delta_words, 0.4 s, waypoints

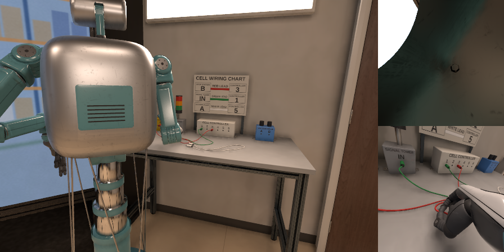R -89 364 1325, -22 89 40, 88 0 48, 0, tips 18 41 105, 20 50 106, 7 45 63. L -557 384 843, 32 77 -55, 25 -63 -74, 96, tips 15 12 123, 21 -106 124, 4 -106 125. Base. Camera 1228, 1 20 98, 100 -3 0

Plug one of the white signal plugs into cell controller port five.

R left 3 down 15 away 4 cw 1 open 2t499489500i498515501m499499509 L right 0 B500500500
